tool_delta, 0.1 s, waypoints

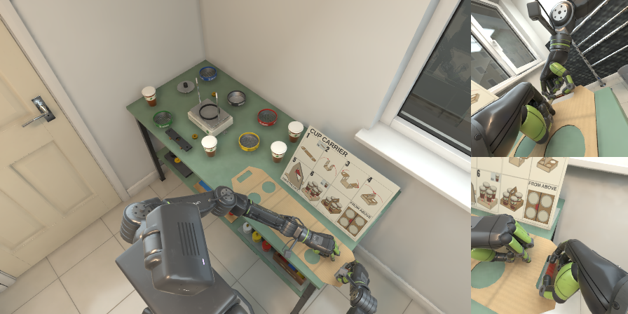R 386 1262 362, -33 88 34, 75 2 67, 15, tips 18 25 107, 18 66 108, 6 45 66, -10 42 59, -22 41 53. L 351 1256 407, 53 81 -24, -74 58 33, 0, tips 21 -44 80, 17 -48 125, 7 -44 75, -10 -40 66, -22 -38 60. Base. Camera 1266, -2 81 59, 100 3 0

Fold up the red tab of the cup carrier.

R498500499500509500485t499503498i501495498m500500500r500499500l500500500 L499510507499499500500t501500500i503514494m500500500r500500500l500500500 B500501500
